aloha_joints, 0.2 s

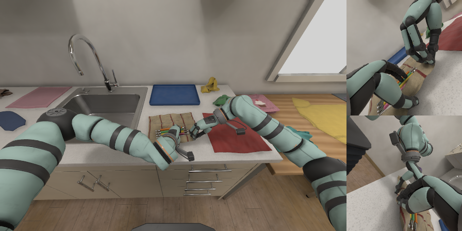R joints 52 50 -34 101 134 -84 -28, 449 -96 961, -5 31 -95, -15 94 31, 0, tips 12 40 102, 19 46 105, 4 46 105. L joints 87 36 -86 123 52 -104 145, 464 -24 937, 31 -20 -93, -94 6 -33, 46, tips 13 -10 104, 18 -68 105, 3 -69 105. Torso joints 232. Base. Head 0 35. Camera 154 -1 1362, 73 0 -68, 0 -100 0
[1.514, 0.635, -1.507, 2.152, 0.906, -1.814, 2.523, 0.57, 0.013, -0.010, 0.104, 0.018, -0.068, 0.105, 0.003, -0.069, 0.105, 0.908, 0.876, -0.589, 1.771, 2.343, -1.470, -0.496, 0.00, 0.012, 0.040, 0.102, 0.019, 0.046, 0.105, 0.004, 0.046, 0.105, 0.232, 0.000, 0.000, 0.000, 0.000, 0.611]

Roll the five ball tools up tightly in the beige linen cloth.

[1.519, 0.638, -1.499, 2.166, 0.925, -1.832, 2.530, 0.51, 0.013, -0.012, 0.104, 0.018, -0.067, 0.105, 0.003, -0.068, 0.105, 0.908, 0.876, -0.589, 1.771, 2.343, -1.470, -0.497, 0.00, 0.017, 0.063, 0.088, 0.016, 0.027, 0.096, 0.004, 0.037, 0.100, 0.232, 0.000, 0.000, 0.000, 0.001, 0.611]
